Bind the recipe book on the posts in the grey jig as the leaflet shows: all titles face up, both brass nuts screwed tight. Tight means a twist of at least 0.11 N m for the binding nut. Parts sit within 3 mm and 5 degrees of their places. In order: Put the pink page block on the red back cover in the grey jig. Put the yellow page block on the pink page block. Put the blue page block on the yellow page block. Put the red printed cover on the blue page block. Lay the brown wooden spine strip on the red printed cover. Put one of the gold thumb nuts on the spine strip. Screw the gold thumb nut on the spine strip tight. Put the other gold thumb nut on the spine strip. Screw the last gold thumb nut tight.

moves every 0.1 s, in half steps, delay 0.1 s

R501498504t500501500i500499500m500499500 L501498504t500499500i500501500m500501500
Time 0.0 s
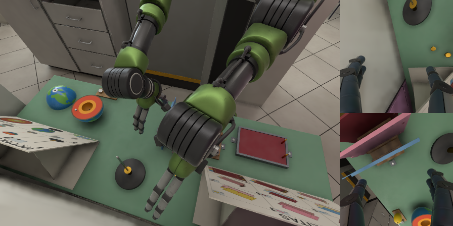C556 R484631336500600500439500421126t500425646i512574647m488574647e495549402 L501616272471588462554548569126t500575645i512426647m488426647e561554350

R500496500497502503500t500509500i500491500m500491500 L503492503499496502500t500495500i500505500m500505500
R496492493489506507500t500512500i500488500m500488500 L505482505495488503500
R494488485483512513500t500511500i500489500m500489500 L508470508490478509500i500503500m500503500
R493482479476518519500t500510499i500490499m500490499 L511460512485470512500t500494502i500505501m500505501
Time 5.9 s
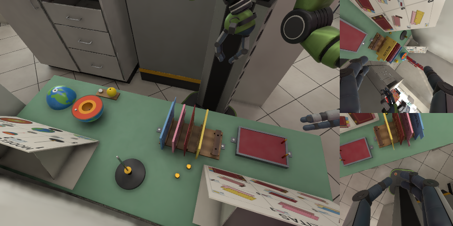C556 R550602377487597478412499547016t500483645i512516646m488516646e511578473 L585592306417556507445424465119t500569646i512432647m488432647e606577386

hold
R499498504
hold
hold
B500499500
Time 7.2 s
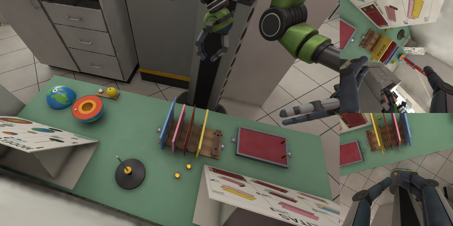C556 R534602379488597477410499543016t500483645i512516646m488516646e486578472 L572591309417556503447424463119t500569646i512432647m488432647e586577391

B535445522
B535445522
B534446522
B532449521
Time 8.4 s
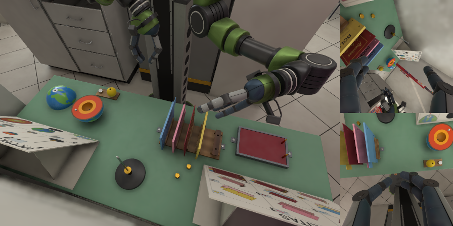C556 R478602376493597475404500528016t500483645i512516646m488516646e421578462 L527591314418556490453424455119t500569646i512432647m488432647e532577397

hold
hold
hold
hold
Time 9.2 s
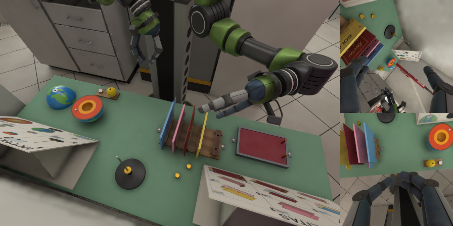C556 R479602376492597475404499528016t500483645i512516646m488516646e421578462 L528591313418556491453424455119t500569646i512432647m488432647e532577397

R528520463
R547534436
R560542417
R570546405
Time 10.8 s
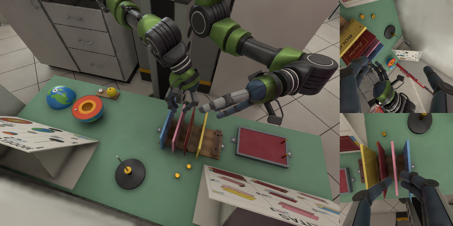C556 R508622336492597476404499528016t500483645i512516646m488516646e446570426 L528591313418556490453424455119t500569646i512432647m488432647e532577397

R500512502
R502526502
R504542504
R506552504498498498500
R506554504
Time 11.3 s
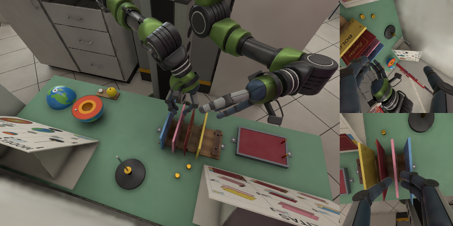C556 R509626336492597476404499528016t500483645i512516646m488516646e446570426 L528591313418556491453424455119t500569646i512432647m488432647e532577397

R504546502 L498498504
R504534502500500500500
R502522502
hold
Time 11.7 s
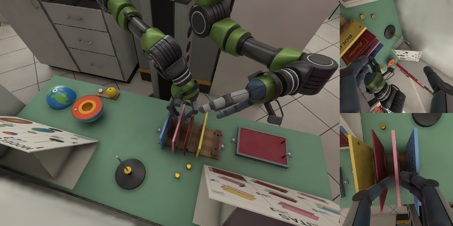C556 R510635336493597475404500527016t500483645i512516646m488516646e447570425 L528591313418556490453424455119t500569646i512432647m488432647e532577397

hold
hold
Rt500503500i500496500m500496500
Rt500504500
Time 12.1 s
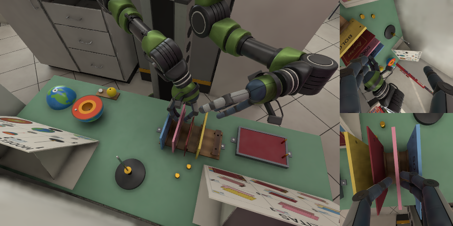C556 R510636336493597475404500528016t500483645i512516646m488516646e447570425 L528591313418556491453424455119t500569646i512432647m488432647e532577397

Rt500504500i500495500m500495500
Rt500504500i500495500m500495500
Rt500504500i500495500m500495500
Rt500504500i500495500m500495500
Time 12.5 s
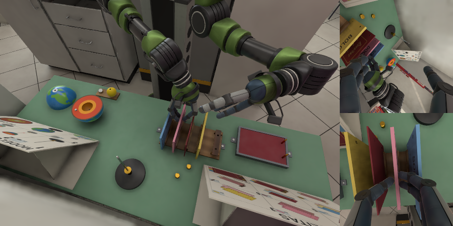C556 R510636336493597475404500528009t500486645i512512646m488512646e447570425 L528591313418556491453424455119t500569646i512432647m488432647e532577397

Rt500499500i500498500m500499500
Rt500508496i500494497m500494497
Rt500516492i500488494m500488494
R500500502t500523487i500483491m500483491
Rt500521488i500484492m500484492
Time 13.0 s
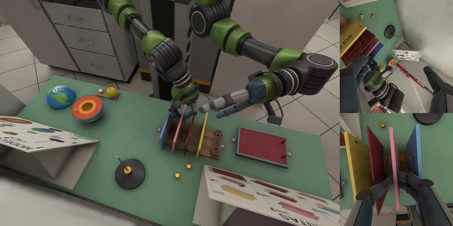C556 R510636336493597475404500528002t500489645i512508646m488509646e447570425 L528591313418556491453424455119t500569646i512432647m488432647e532577397

Rt500521489
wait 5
R500496502
hold
hold
R500482502 L516502501
R500462502 L532504500
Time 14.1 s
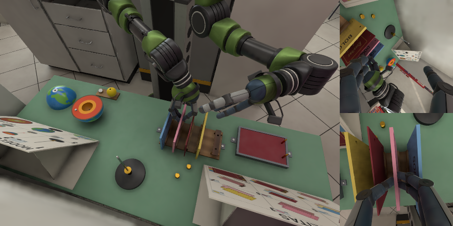C556 R510636336492597475404499528001t500490644i512508646m488508646e448570425 L528591313418556491453424455119t500569646i512432647m488432647e532577397

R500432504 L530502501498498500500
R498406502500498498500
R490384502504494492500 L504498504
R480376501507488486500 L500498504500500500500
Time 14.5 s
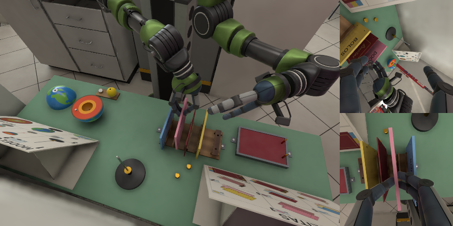C556 R510624336494597475404500527001t500490644i512508646m488509646e447570426 L532592313418556489454423455119t500569646i512432647m488432647e534577395

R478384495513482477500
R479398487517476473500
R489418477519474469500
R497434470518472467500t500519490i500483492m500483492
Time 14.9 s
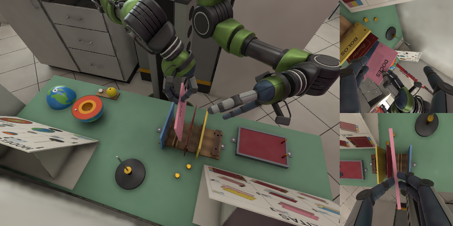C556 R507604335509598483402512516000t500496642i512504644m488505645e444570423 L532592313418556490454423455119t500569646i512432647m488432647e534577395

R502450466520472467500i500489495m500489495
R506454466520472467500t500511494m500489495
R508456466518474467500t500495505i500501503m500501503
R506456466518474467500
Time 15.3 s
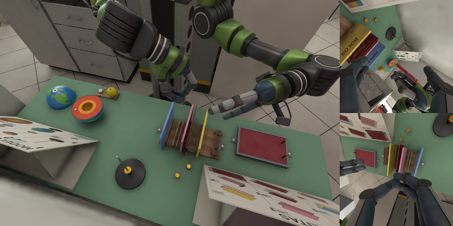C556 R509595329530595498405530502000t500499641i512503644m488503644e443564411 L533592313418556490454423455119t500569646i512432647m488432647e534577395

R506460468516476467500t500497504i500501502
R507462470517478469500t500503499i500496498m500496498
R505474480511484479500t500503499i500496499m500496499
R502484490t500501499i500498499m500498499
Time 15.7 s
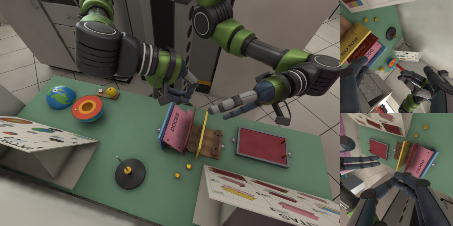C556 R510589323546588511412546494000t500496645i512504646m488504647e443555398 L532592313418556490454424455119t500569646i512432647m488432647e534577395

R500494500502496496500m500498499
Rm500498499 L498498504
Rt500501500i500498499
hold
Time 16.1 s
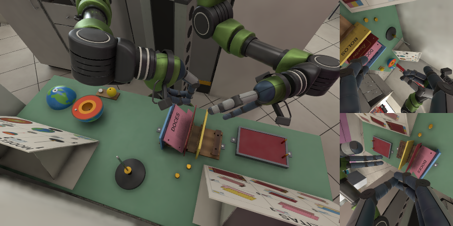C556 R511587322549586516414551492000t500495644i512503646m488503646e443552395 L533592313418556490454423455119t500569646i512432647m488432647e534577395

hold
R500504508496494504500t500501500i500499500 L510492500
R501510516490488508500t500495500i500504500m500504500 L522484497
R503516524485478515500t500489501i500511500m500511500 L536476492
R503522530479474519500t500486501i500514500m500514500 L546470490
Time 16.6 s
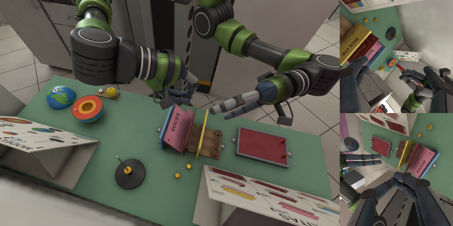C556 R511588322548586516414550489000t500495645i512504646m488504646e444552395 L533592313418556490454424455119t500569646i512432647m488432647e535577394

R504526534477470521500 L549466488
R504528536477468521500 L551464488
R504528534477468521500 L551464488
R504526534477468521500 L551466488
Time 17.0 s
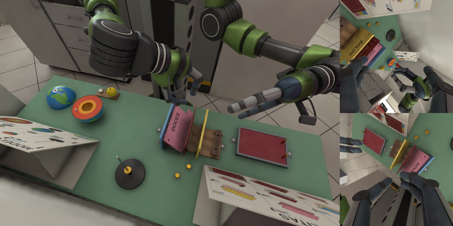C556 R511593328534593510412535467018t500482646i512517646m488517646e447553397 L543586310418556490454423455119t500569646i512432647m488432647e540575389

R504528536477468521500 L551466488
R504528536477468523500 L551466488
R504528536477468523500 L550466490
R504526536477468521500 L544470492
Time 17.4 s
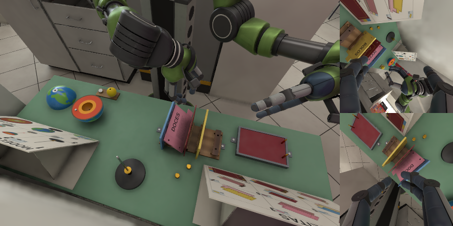C556 R512598333520598502417518446020t500481646i512518647m488518646e450555401 L552580307418556490454423455119t500569646i512432647m488432647e547572384

R504528536477470521500 L536474492
R502528536477470521500 L528478495
R504528536477468523500 L520484497
R502530536477468523500 L512490499
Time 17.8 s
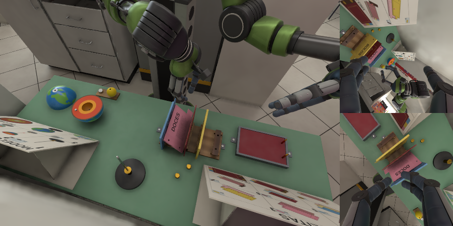C556 R512604338508599490428499430020t500481646i512518647m488518646e453558407 L559576305418556490454423455119t500569646i512432647m488432647e553569380

R504528536475468521500 L506494502
R504530536477468521500 L502496502
R504528536477468521500
R502530536477468523500
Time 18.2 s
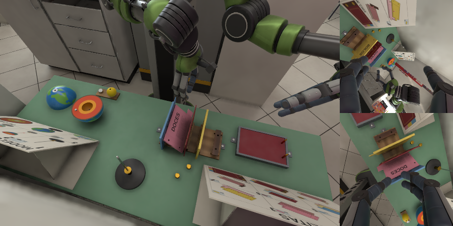C556 R513608343499598478442482420020t500481646i512518647m488518646e455562413 L561575305418556490454423455119t500569646i512432647m488432647e554568379

R502528536475470521500
R502530536475470521500
R502530536477468521500
R502530536477468523500
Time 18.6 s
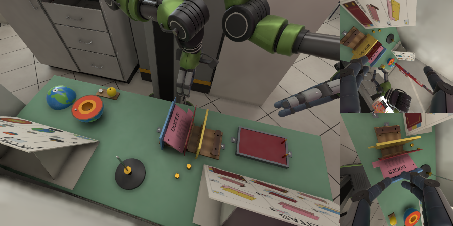C556 R513614349491592461465461415020t500481646i512518647m488518646e456565421 L561575305418556490454423455119t500569646i512432647m488432647e554568379

R502530536477468523500
R504530536475468521500
R502530536477468521500
R502530536477470521500
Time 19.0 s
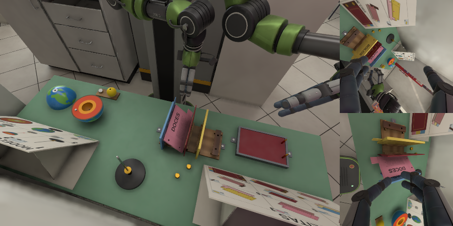C556 R514620355488584447488446417020t500481646i512518647m488518646e455569429 L561575305418556490454423455119t500569646i512432647m488432647e554568379

R502532532477470521500
R501534530475468521500
R501536526475468521500
R499538522477468521500
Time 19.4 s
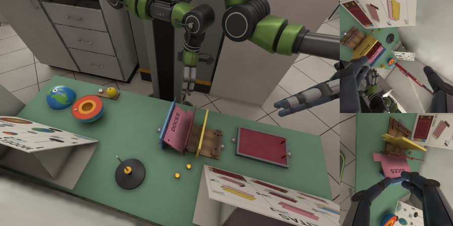C556 R514625360489574433511434426020t500481646i512518647m488518646e453571436 L561575305418556490454423455119t500569646i512432647m488432647e554568379

R499540516477468521500
R498544510477468521500
R498546504477468521500
R498548500477468521500
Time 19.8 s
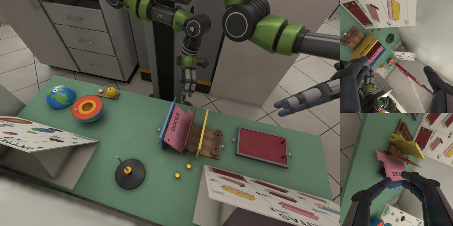C556 R514633362495562422534427440020t500481646i512518647m488518646e451573441 L561575305418556490454423455119t500569646i512432647m488432647e554568379

R498552496475470521500
R498554492475470521500
R498550492477470519500
R498544490481472519500
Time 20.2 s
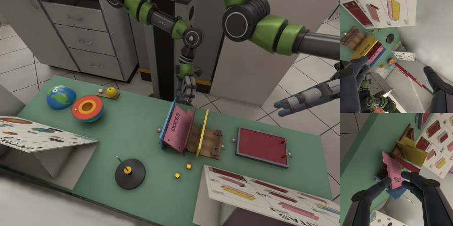C556 R514642361503550413553426459020t500481646i512518647m488518646e451573442 L561575305418556490454424455119t500569646i512432647m488432647e554568379

R498536492485478515500
R500530494487482513500
R500520498490486508500
R498514500494490506500
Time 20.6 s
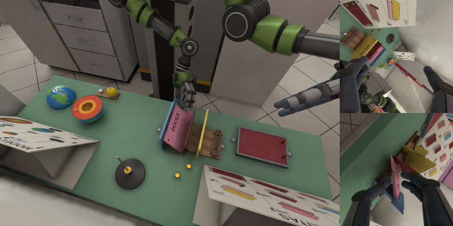C556 R514648359511542410564428474020t500481646i512518647m488518646e453573442 L561575305418556490454424455119t500569646i512432647m488432647e554568379

hold
hold
hold
hold
hold
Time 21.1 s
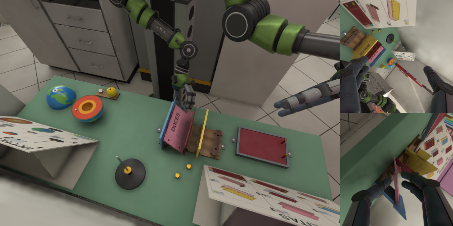C556 R515650358514539409568430480020t500481646i512518647m488518646e453573442 L561575305418556490454423455119t500569646i512432647m488432647e554568379

hold
R498500494
R495502486
R493502476
R491502470
R490502468
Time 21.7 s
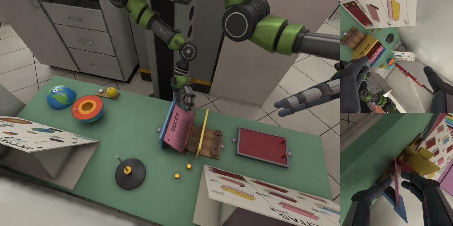C556 R514651356514539409568430480020t500481646i512518647m488518646e454572440 L561575305418556490454423455119t500569646i512432647m488432647e554568379

R491502472
R493502480
R496502490
R498498496
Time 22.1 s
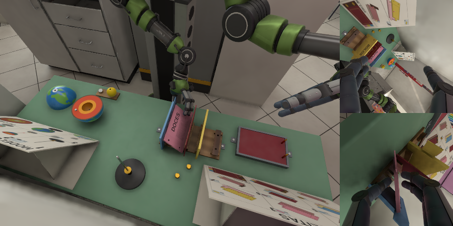C556 R513652351514539409568430480020t500481646i512518647m488518646e455571438 L561575305418556490454424455119t500569646i512432647m488432647e554568379

R498498500
hold
hold
Rt500505500i500495500m500496500
hold
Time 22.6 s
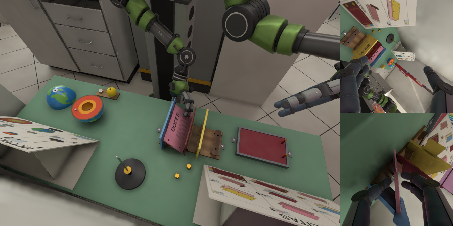C556 R512652350514539409568430480020t500481646i512518647m488518646e455571437 L561575305418556490454423455119t500569646i512432647m488432647e554568379

Rt500505500i500495500m500496500
Rt500505500i500495500m500495500
Rt500505500i500495500
Rt500505500i500495500m500495500
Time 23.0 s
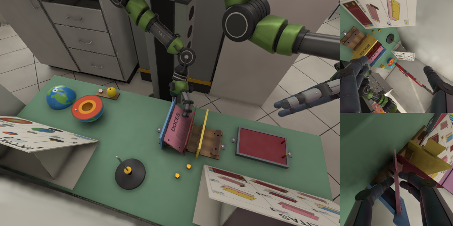C556 R512652350514539409568430480008t500487646i512512647m488513646e455571437 L561575305418556490454423455119t500569646i512432647m488432647e554568379

Rt500505500i500498500m500495500
Rt500500499i500500499m500498500
Rt500511495i500491496m500493497
Rt500520488i500483492m500485492
Rt500527483i500477489m500479489
Rt500526484
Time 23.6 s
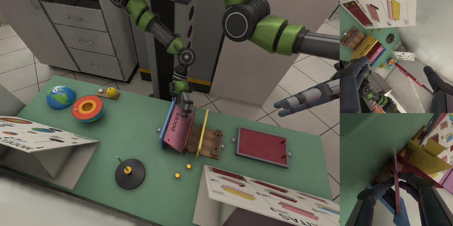C556 R512652350514539409568430480001t500491645i512510646m488510646e455571437 L561575305418556490454423455119t500569646i512432647m488432647e554568379

Rt500525485
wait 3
R500496504500500502500
R500492506500500506500
R502488508503500512500
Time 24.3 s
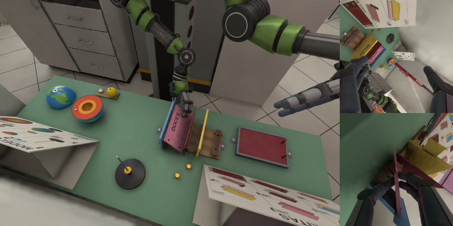C556 R512652350514539409569430480001t500492644i512509646m488510646e455571437 L561575305418556490454423455119t500569646i512432647m488432647e554568379

R502486508505500516500
R504482510505500518500
R505478514505502520500
R507468520505502522500
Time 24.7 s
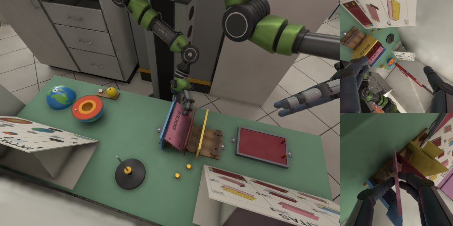C556 R513649351510543410575437479001t500492644i512509646m488510646e457570437 L561575305418556490454423455119t500569646i512432647m488432647e554568379

R509460524505502522500
R507458524505500520500
R507462522505500518500
R505472518503500514500
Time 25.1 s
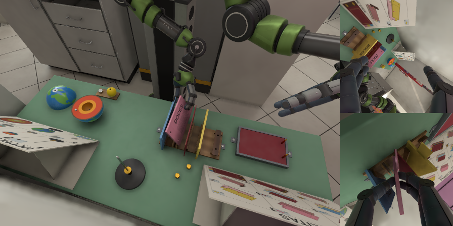C556 R514644354505546412581447477001t500492644i512510646m488510646e459570438 L561575305418556490454423455119t500569646i512432647m488432647e554568379

R505480512t500524486m500479489
R502488508500500504500
hold
hold
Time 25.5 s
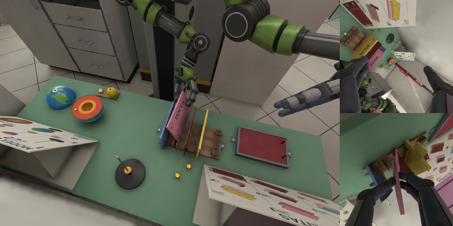C556 R515640356502548412585453476000t500492644i512510646m488510646e459570438 L561575305418556490454423455119t500569646i512432647m488432647e554568379

hold
R500484502
R502470502500500502500
R502450500500500504500
R502434496500500506500
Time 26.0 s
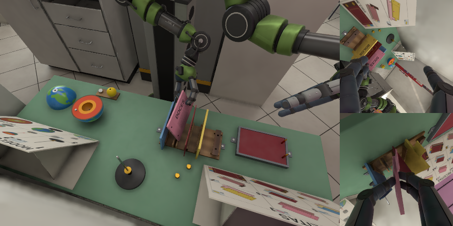C556 R515638356502548413585453476000t500492644i512510646m488510646e459570439 L561575305418556490454423455119t500569646i512432647m488432647e554568379

R499420484500500506500
R495414470500500506500
R490408458502498504500t500523487i500478489m500478488
R486408453504494506500
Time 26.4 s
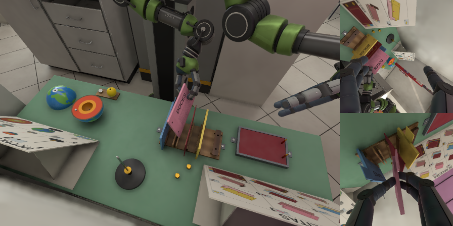C556 R515626353501550413587456476000t500492644i512510646m488510646e457571439 L561575305418556490454423455119t500569646i512432647m488432647e554568379

R484412455508484506500
R484420459512476507500
R484432465516470509500
R487440471518466509500
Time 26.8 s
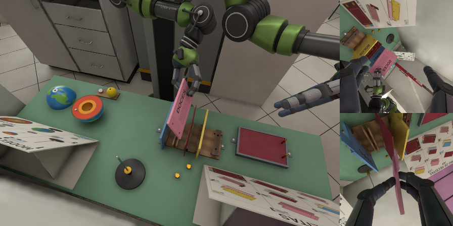C556 R513610345506555416590460481000t500492644i512510646m488510646e454571437 L561575305418556490454423455119t500569646i512432647m488432647e554568379

R487448473518464509500
R487450475518464509500 L496498504
R487450475518466509500 L484506507500496506500
R489448475518466509500 L469516512503492512500
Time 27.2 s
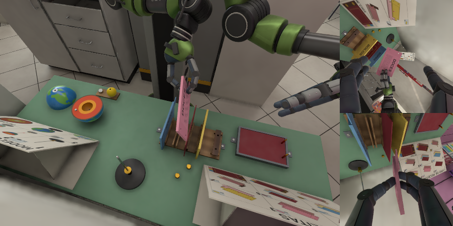C556 R511601340520565427594467496000t500492644i512510646m488510646e451572435 L561575305418556490454423455119t500569646i512432647m488432647e554568379

R489450475518466509500 L449530516503486522500
R487450475518464509500 L433538521503484528500
R487450475518464507500 L425544524504482532500
R487450475518466507500 L421544526504480534500
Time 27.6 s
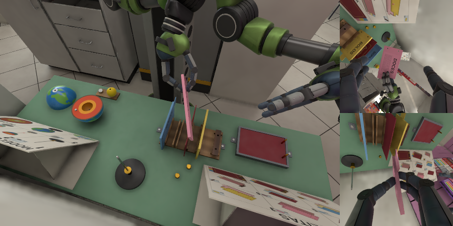C556 R510593335530575440595472513000t500492644i512510646m488510646e451570430 L553579306413547485466420451119t500569646i512432647m488432647e547572385

R489454477518468507500 L421546526504480534500
R491458478516470507500 L423546524504480534500
R493464482514474507500 L433542521503482530500
R493470486510480506500 L443534519503486526500
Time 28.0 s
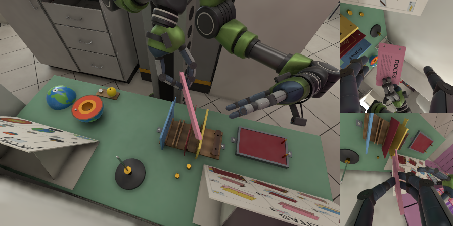C556 R508585330537582457592474529000t500492644i512510646m488510646e453567422 L539587310408529475489416446119t500569646i512432647m488432647e535577397

R496478492508486504500 L457524514503490520500
R496486496504492502500 L471516511503492514500
R498492500t500522488m500477487 L482508507
R500496502500498500500 L492502506
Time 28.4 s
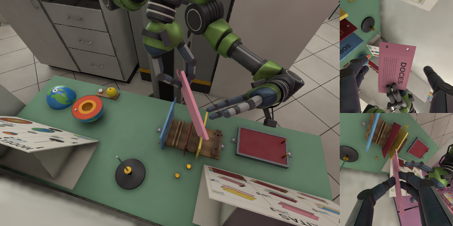C556 R507581328539585465590474536000t500492644i512510646m488510646e454564417 L531592312407517468504417444119t500569646i512432647m488432647e528578404

hold
hold
R498498502500500500500
hold
